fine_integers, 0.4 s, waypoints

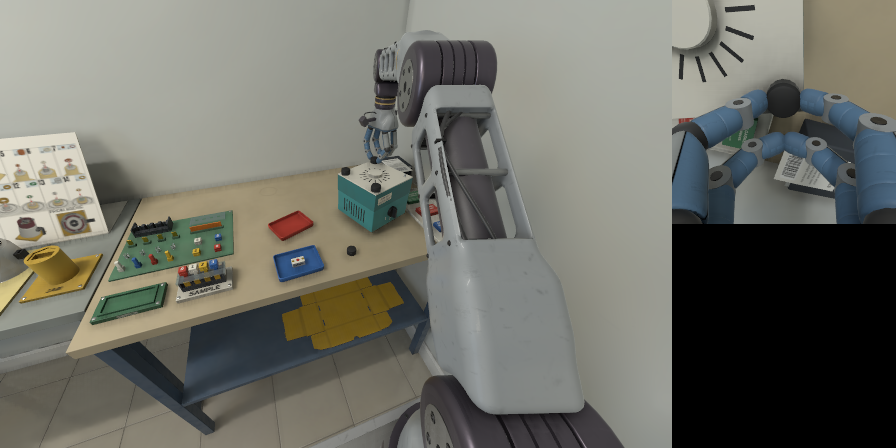R 1005 -226 170, 0 0 -100, 95 31 0, 21, tips 19 -18 146, 18 19 146, -18 5 142, -18 -6 142. Base. Head -19 39. Camera 321 162 503, 74 -26 -63, -33 -94 0
100540,-22632,16965,-18487,-25375,-4,2097,1870,-1842,14618,1842,1855,14604,-1842,536,14193,-1842,-572,14204,0,0,0,-3342,6768

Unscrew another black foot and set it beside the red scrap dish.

101726,-21447,16966,-4907,-31009,7,605,1851,-44,13918,1842,-486,13598,-1842,-644,13601,-1842,590,13629,0,3,0,-3347,6766
